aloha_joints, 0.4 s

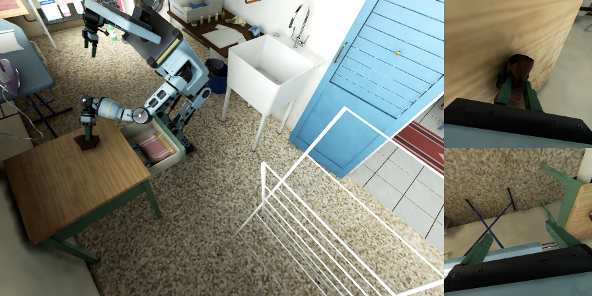R joints 117 76 -52 140 91 -100 62, 406 -316 962, 41 0 -91, 0 100 0, 110. L joints 90 6 -59 72 -3 -108 11, 667 164 753, 46 62 -64, 24 60 76, 24. Torso joints 292. Base. Camera 640 1185 1806, -43 -40 -81, -77 63 10
[1.563, 0.112, -1.027, 1.263, -0.055, -1.893, 0.195, 0.22, 2.044, 1.322, -0.909, 2.445, 1.583, -1.746, 1.081, 1.00, 0.292, 0.000, 0.000, 0.000]

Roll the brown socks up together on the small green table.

[1.570, 0.115, -1.022, 1.270, -0.052, -1.899, 0.187, 0.32, 2.043, 1.322, -0.909, 2.445, 1.583, -1.746, 1.081, 1.00, 0.292, 0.000, 0.000, 0.000]
